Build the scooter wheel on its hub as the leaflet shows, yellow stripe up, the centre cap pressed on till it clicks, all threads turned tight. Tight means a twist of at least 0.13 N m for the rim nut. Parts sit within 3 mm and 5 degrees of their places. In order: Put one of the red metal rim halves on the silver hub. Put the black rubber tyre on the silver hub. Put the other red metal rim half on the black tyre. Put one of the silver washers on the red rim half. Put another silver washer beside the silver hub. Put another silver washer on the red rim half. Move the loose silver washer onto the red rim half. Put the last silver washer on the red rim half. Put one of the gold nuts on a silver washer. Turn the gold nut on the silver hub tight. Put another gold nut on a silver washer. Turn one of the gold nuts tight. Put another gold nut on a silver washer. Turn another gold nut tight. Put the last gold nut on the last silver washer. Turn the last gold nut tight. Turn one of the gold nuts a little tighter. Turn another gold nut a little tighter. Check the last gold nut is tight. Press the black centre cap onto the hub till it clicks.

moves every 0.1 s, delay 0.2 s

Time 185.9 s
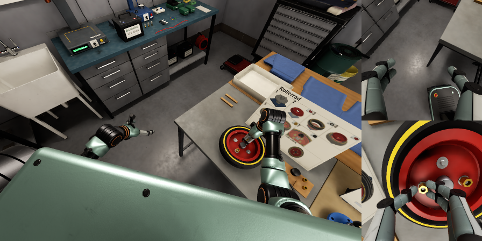C559 R598680325500600499421500439016t500483645i512516646m488516646e578626249 L448664335524579556592500461107t500563645i512439647m488438647e394612234

hold
Rt500503500i500497500m500497500
R501499499501501500500t500504500i500496500m500495500
R501499499501503500500t500504500i500496500
R501499499500509500500t500505500i500499500m500495500
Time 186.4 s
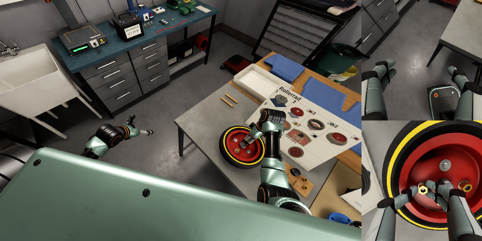C559 R598680325500600500424500435013t500485645i512515646m488515647e578626249 L448664335524579556592500461107t500563645i512439647m488438647e394612234

R501499498500527500500t500499500i500501500m500494500
R501500498500545500500t500501500i500499500m500498500
R501500497500553500500t500505498i500496499m500496498
R500500497500554500500t500510496i500494498m500493496
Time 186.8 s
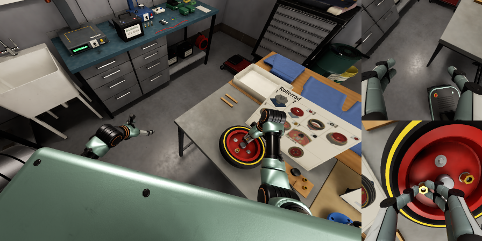C559 R598680325500600500408500460010t500486646i512514647m488513648e578626248 L448664335524579556592500461107t500563645i512439647m488438647e394612234

R500500498500555500500t500512495i500492497m500490495
R500499498500556500500t500511495
R499499498501555500500
R499499498501556500500m500491497
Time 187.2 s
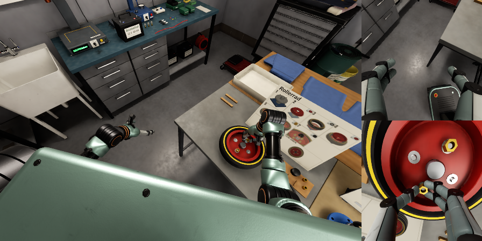C559 R598680324500600499408500540007t500488645i512513646m488512647e578626248 L448664335524579556592500461107t500563645i512439647m488438647e394612234

R499499498500555500500
R499499499500555500500
R499499499500554500500
R499499499500556500500
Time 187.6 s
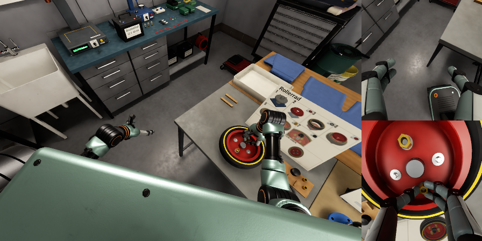C559 R597680324500600500469500595007t500488645i512513646m488512647e578627247 L448664335524579556592500461107t500563645i512439647m488438647e394612234

R499499500500556500500
R499500500500556500500
R499500500500555500500
R500500500500556500500
